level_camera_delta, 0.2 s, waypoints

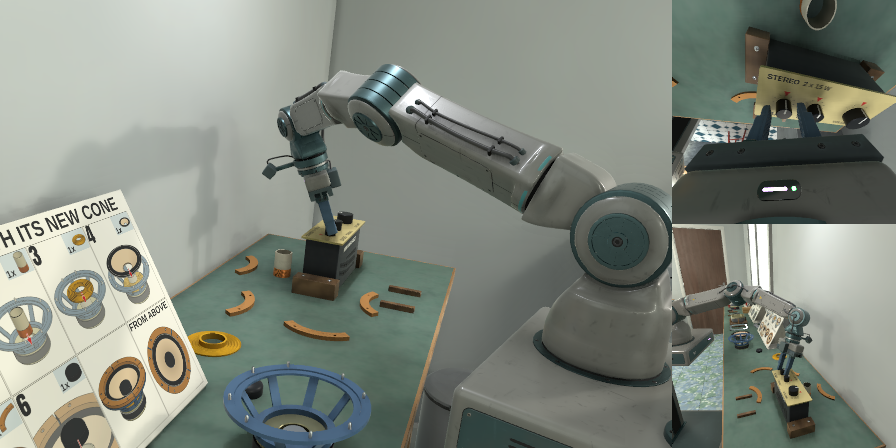R 28 346 1325, 38 92 5, -9 -1 100, 37. Camera 482, 3 25 97, 99 -11 0

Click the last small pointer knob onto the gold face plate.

R500500500500500500500
